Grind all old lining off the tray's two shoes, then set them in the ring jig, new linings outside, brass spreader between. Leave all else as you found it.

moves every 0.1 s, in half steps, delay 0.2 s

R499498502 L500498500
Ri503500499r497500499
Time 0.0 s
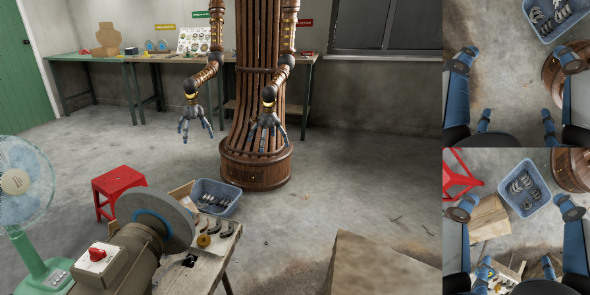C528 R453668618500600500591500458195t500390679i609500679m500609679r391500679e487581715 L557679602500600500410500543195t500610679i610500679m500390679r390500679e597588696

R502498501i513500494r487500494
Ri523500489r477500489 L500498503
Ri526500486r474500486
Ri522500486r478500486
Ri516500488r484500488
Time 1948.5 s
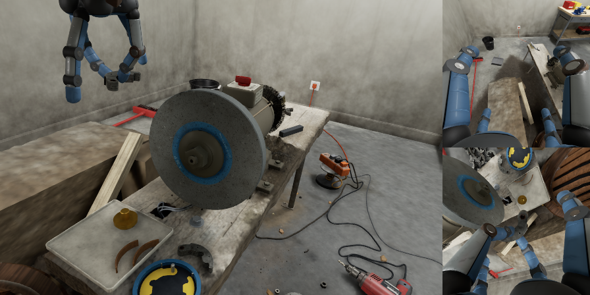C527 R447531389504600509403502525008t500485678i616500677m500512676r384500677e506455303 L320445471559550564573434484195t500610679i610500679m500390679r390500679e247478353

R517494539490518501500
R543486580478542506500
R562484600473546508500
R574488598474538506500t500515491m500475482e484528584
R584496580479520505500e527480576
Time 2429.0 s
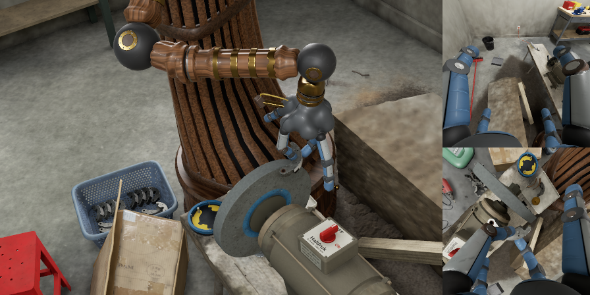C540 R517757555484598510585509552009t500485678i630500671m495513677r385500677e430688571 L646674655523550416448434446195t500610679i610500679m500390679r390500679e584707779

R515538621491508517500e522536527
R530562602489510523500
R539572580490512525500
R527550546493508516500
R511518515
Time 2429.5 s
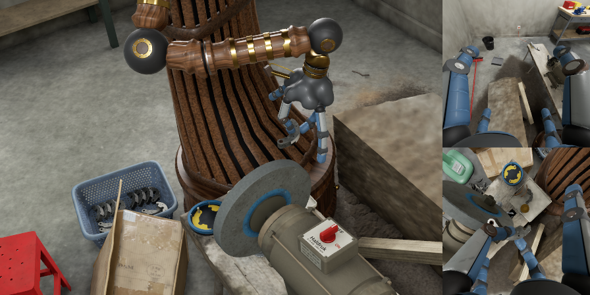C540 R521769580470595504586526543009t500485678i630500671m495513677r385500677e441698577 L646674655523550416448434446195t500610679i610500679m500390679r390500679e585707779

hold
hold
hold
hold
hold
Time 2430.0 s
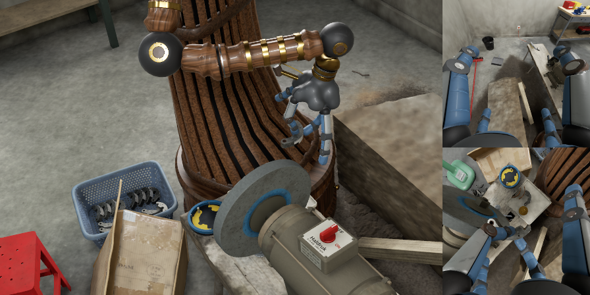C540 R522771582467595503586528542009t500485678i630500671m495513677r385500677e443700578 L646674655523550416448434446195t500610679i610500679m500390679r390500679e585707779

hold
hold
R489520487t501518488m503483490
R476536471
R472540468
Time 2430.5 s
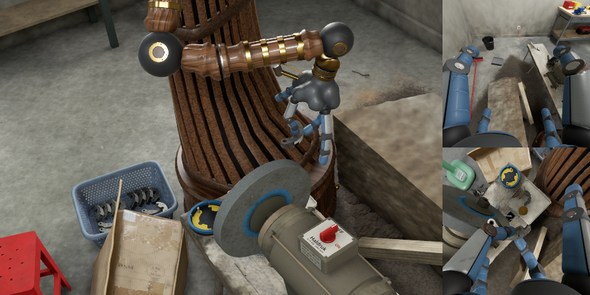C540 R520774580467594503586529542009t500485678i630500671m495513677r385500677e442699578 L646674655523550416448434446195t500610679i610500679m500390679r390500679e585707779

R476536469
R483528477
R489520483
R497510490
R502504496
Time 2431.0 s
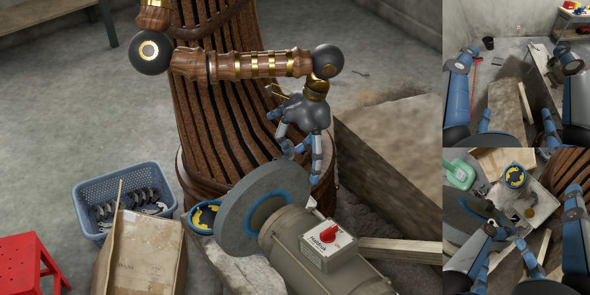C540 R515781574467594503586528542009t500485678i630500671m495513677r385500677e437698578 L646674655523550416448434446195t500610679i610500679m500390679r390500679e585707779

hold
hold
hold
hold
hold
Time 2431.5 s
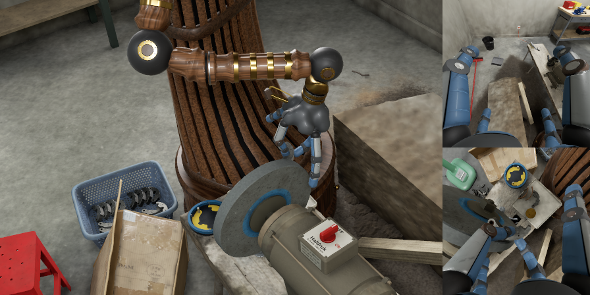C540 R515781573468595503586528542009t500485678i630500671m495513677r385500677e437697578 L646674655523550416448434446195t500610679i610500679m500390679r390500679e585707779

hold
hold
hold
hold
hold
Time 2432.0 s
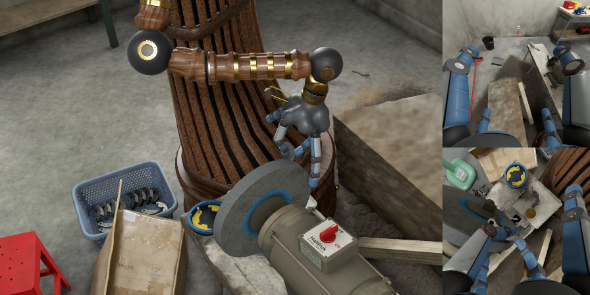C540 R515781573468595503586528542009t500485678i630500671m495513677r385500677e437697578 L646674655523550416448434446195t500610679i610500679m500390679r390500679e585707779

hold
hold
hold
hold
hold
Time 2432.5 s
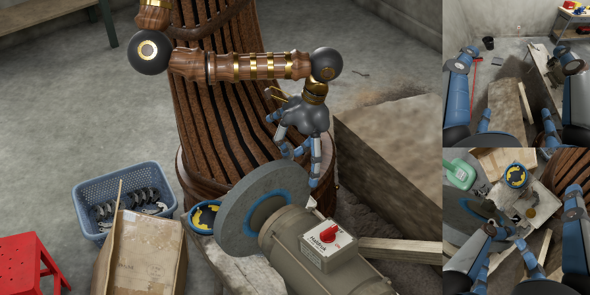C540 R515781573468595503586528542009t500485678i630500671m495513677r385500677e437697578 L646674655523550416448434446195t500610679i610500679m500390679r390500679e585707779

hold
R506500498504500504500
R508500494508500505500
R508500494506500506500
hold
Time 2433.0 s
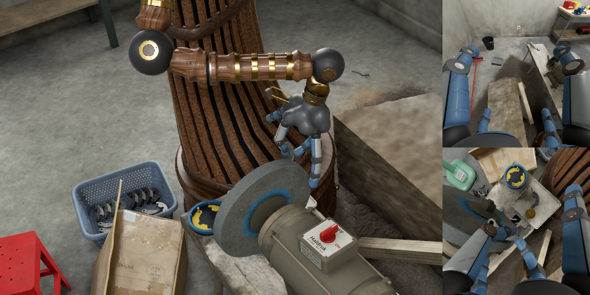C540 R515781573466594506586529543009t500485678i630500671m495513677r385500677e439698577 L646674655523550416448434446195t500610679i610500679m500390679r390500679e585707779

R504502500
R504502500
R504500498
R504500498
R504502496
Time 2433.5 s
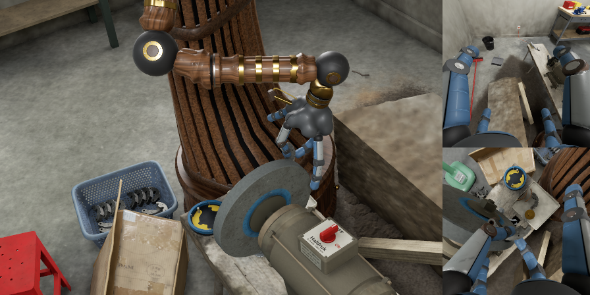C540 R516781572465593507585529543009t500485678i630500671m495513677r385500677e440698577 L646674655523550416448434446195t500610679i610500679m500390679r390500679e585707779

R506502498
hold
hold
hold
hold
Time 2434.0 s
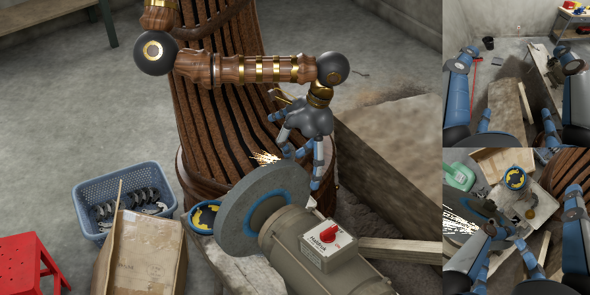C540 R516781572464593507586530543009t500484678i630500671m494513677r385500677e441698577 L646674655523550416448434446195t500610679i610500679m500390679r390500679e585707779

hold
hold
hold
R504502498500498498500
hold
